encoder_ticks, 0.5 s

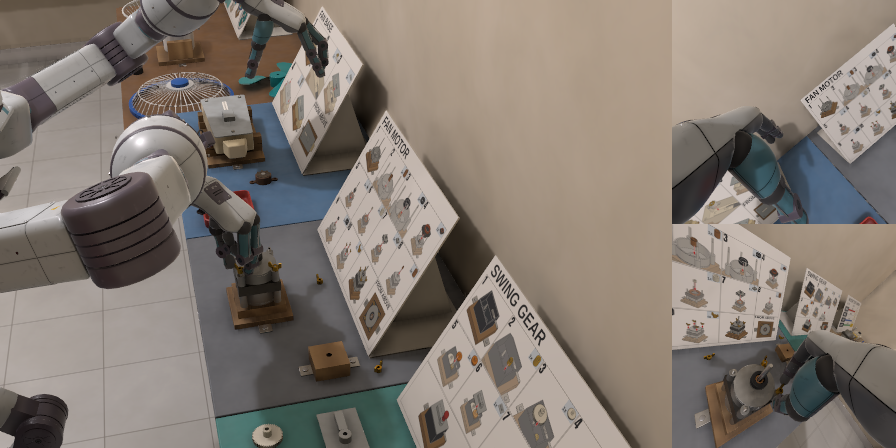R joints 148 25 -103 125 77 -105 136, 614 -14 127, 4 -3 -100, 77 -64 5, 10, tips 22 36 153, 24 77 155, 9 55 84. L joints 119 66 -47 108 75 -97 34, 709 397 321, 0 0 -100, -100 0 0, 119, tips 22 14 152, 30 -130 154, 6 -130 154. Torso joints 291. Camera 737 -1275 1004, 3 84 -54, 100 -5 -2
3735,2333,874,3475,2929,856,3592,10,22,36,153,24,77,155,9,55,84,3404,2800,1517,3276,2904,943,2440,119,22,14,152,30,-130,154,6,-130,154,291

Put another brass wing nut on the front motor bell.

3734,2333,873,3475,2927,857,3592,15,22,31,153,23,82,155,9,55,83,3404,2801,1517,3276,2904,943,2440,119,22,14,152,30,-130,154,6,-130,154,291
